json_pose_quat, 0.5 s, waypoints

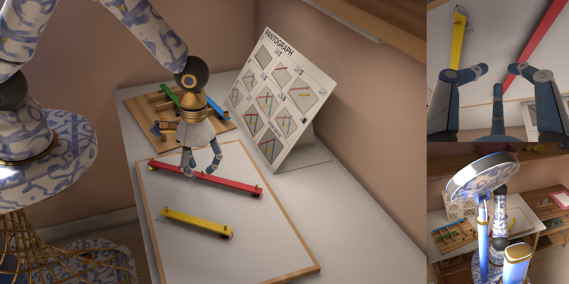R 460 -187 107, -1 -6 -100, 73 68 -5, 37, tips 0 -27 146, 23 14 147, -23 14 147. Base. Camera 304 -838 705, 23 76 -61, 95 -30 -2
{"arm": {"position": [0.460, -0.187, 0.107], "rotation": [0.007, 0.398, 0.917, -0.028], "gripper": 0.037, "thumb": [0.000, -0.027, 0.146], "index": [0.023, 0.014, 0.147], "middle": [-0.023, 0.014, 0.147]}, "base": [0.000, 0.000, 0.000]}

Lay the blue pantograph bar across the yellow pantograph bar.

{"arm": {"position": [0.535, 0.002, 0.108], "rotation": [0.017, 0.518, 0.855, -0.025], "gripper": 0.038}}
